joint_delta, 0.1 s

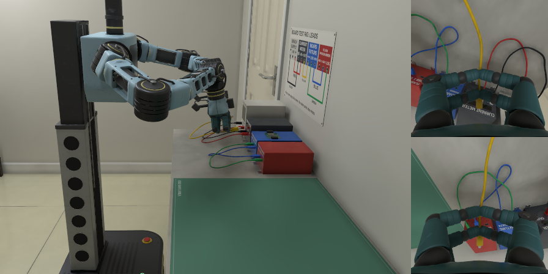R joints 62 60 -64 123 68 -91 -19, 447 -214 114, 23 1 -97, 21 98 6, 0, tips 19 -4 109, 19 6 109, -19 6 108, -19 -6 108. L joints 76 18 -83 99 70 -86 5, 452 -30 100, 16 -13 -98, -24 95 -17, 0, tips 19 5 109, 19 -6 109, -19 -6 108, -19 6 108. Torso joints 668. Base. Camera 290 -1386 509, 7 94 -33, 100 -7 3

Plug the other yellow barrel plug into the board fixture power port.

R514461487463485509399500t500513487i500481481m500483483r500517483 L506443486372538493333500t500487488i500519481m500517484r500483484
